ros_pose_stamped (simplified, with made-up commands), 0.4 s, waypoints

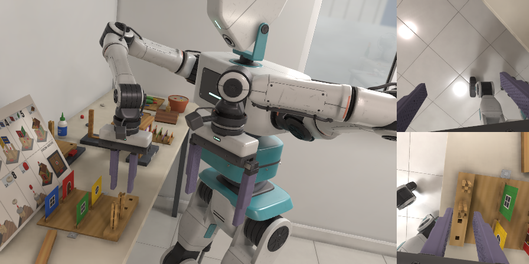R 430 -21 132, 0 0 -100, 71 -70 0, 35. L 380 290 254, 0 0 -100, 14 -99 -1, 128. Base. Camera 854 774 675, -60 -71 -37, -80 59 15
right_pose: {position: {x: 0.4299, y: -0.0213, z: 0.1316}, orientation: {x: 0.923, y: 0.384, z: -0.002, w: 0.000}}
right_gripper: {position: 0.0352}
left_pose: {position: {x: 0.3799, y: 0.2903, z: 0.2540}, orientation: {x: -0.997, y: -0.071, z: 0.001, w: 0.002}}
left_gripper: {position: 0.1280}
base: {forward: 0.0000, left: 0.0000, turn_left: 0.000}

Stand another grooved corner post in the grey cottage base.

right_pose: {position: {x: 0.4273, y: -0.0230, z: 0.0864}, orientation: {x: 0.925, y: 0.380, z: -0.003, w: 0.001}}
right_gripper: {position: 0.0282}
left_pose: {position: {x: 0.3800, y: 0.2902, z: 0.2539}, orientation: {x: -0.997, y: -0.071, z: 0.001, w: 0.003}}
